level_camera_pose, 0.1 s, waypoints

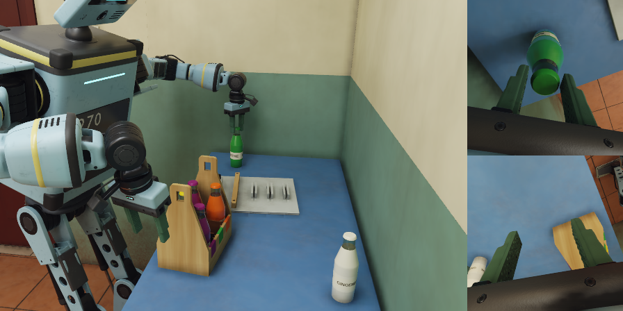R -166 445 735, 12 97 22, -88 0 48, 60. L 20 523 1717, 0 100 0, -72 0 -69, 39. Base. Camera 697, 0 35 94, 100 -1 0
R458611434512597522412500548060 L505631679500600500428500431039 B500500500

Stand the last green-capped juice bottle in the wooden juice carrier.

L505630679500600500428500431000 B501500500
